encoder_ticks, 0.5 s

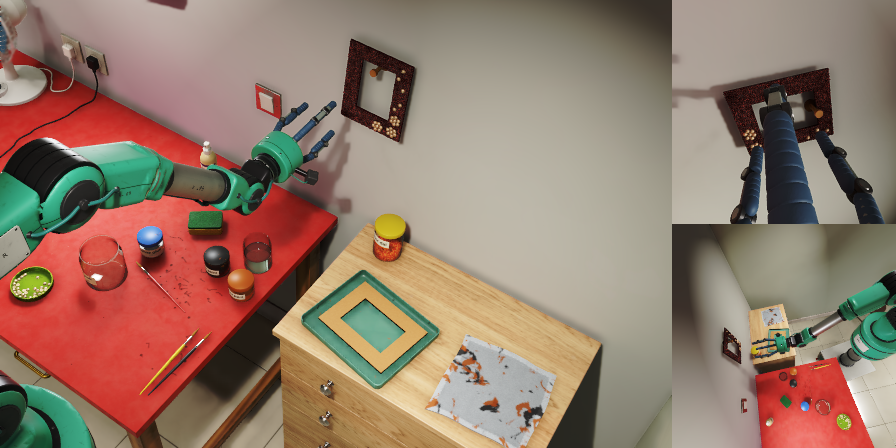R joints 8 -5 84 56 -2 -46 -117, 963 -132 512, 99 -12 1, 5 47 88, 85. Torso joints 269. Camera -252 -751 1660, 61 28 -74, 46 -89 3
2145,1994,3004,2685,2026,1526,716,85,269

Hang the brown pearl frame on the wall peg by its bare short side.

done
